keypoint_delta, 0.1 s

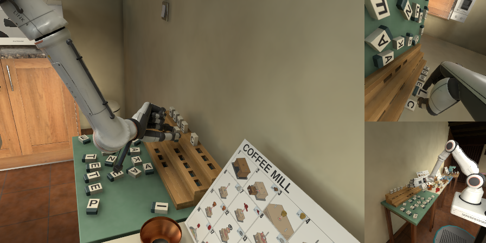R 4 474 838, 86 32 39, -41 0 91, 12, tips 22 43 176, 22 89 178, 10 64 89, -14 61 80, -31 59 72. Base. Camera 620, 4 46 89, 100 -8 0

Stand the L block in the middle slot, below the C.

R503517504503475512513475490t501509498i501492498m500500500r500500500l501500500 B500500500
